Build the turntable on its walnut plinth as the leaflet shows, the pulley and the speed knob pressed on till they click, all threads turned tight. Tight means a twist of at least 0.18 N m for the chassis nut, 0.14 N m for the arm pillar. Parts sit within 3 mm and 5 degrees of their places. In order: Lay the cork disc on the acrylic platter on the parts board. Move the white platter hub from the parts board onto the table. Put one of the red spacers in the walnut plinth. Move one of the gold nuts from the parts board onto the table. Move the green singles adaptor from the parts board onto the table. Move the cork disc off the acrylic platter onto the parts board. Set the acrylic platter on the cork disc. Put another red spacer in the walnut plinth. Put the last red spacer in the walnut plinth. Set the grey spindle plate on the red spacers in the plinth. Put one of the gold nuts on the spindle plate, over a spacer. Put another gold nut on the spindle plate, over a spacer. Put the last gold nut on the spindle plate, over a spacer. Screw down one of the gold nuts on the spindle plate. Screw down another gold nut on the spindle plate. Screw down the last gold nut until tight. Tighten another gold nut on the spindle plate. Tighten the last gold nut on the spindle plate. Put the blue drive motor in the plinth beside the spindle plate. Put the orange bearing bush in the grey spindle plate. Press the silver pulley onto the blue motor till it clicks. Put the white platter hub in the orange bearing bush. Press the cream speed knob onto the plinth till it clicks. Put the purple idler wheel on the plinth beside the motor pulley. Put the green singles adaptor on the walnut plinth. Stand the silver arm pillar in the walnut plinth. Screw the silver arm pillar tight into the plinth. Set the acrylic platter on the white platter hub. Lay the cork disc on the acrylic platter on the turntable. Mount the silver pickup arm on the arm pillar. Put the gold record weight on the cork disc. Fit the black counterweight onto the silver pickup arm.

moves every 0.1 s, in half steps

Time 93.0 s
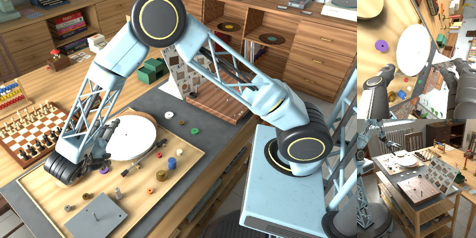C542 R429680412513560579510420560118t500431683i530599674m500573683r470599674e487550389

Rr500518489
Rt500487496i500514489m500506498r500513490
Rt500492497r500510492
R500500500500496500500t500498498m500498500
R497500500503478498500t500505499m500493500
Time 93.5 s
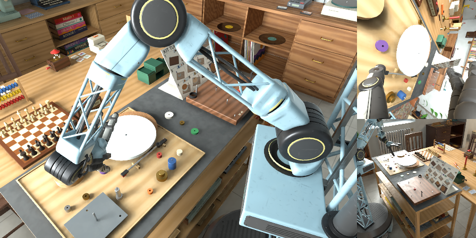C542 R428680412511560579508420560152t500409676i530624657m500589678r470624658e487550389

R494500499508462497500t500508500m500491500
R493500501509452495500t500510500m500490500
R493500501506450495500t500510500m500490500
R494500502506452495500t500509500m500490500
R492500503506452495500t500507500m500490500
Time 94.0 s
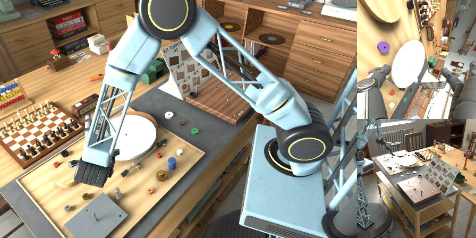C542 R426680412483555582483417553128t500422676i530625657m500574678r470624657e491544386

R491500502505450493500t500506500m500489500
R491498502504450492500t500506499m500489499
R491498505504450492500t500507499m500489500
R489500506501452492500t500508499m500489500
R489500506501452492500t500508500m500489500
